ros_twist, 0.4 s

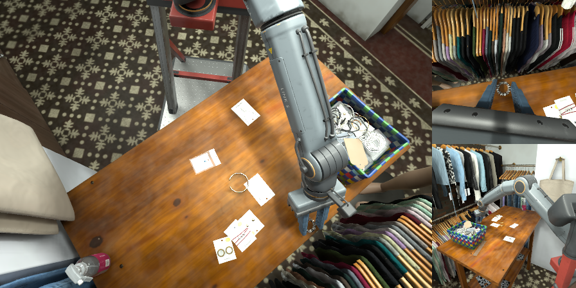R 775 444 23, 46 23 -86, 45 -89 0, 40. Camera 812 177 768, -31 -4 -95, -13 99 0

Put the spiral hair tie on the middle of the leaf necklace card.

twist: {linear: {x: -0.137, y: -0.086, z: 0.068}, angular: {x: -0.03, y: 0.03, z: 0.09}}
gripper: {position: 0.038}
